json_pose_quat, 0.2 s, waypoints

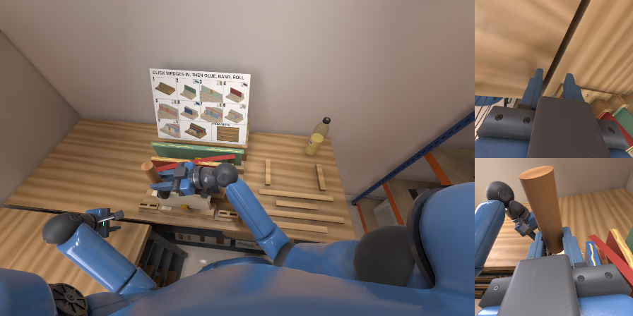R 405 200 239, 15 97 -18, 99 -15 1, 30. L 365 419 51, 34 0 -94, 94 0 34, 36. Base. Camera 101 -12 739, 58 -9 -81, -15 -99 0
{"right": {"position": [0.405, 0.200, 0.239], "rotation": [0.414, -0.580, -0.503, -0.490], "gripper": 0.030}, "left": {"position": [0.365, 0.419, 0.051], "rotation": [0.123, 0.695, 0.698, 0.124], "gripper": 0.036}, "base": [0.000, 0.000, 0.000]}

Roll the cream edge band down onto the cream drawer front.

{"right": {"position": [0.396, 0.161, 0.230], "rotation": [0.411, -0.587, -0.507, -0.480], "gripper": 0.000}, "left": {"position": [0.365, 0.419, 0.050], "rotation": [0.122, 0.695, 0.698, 0.123]}}
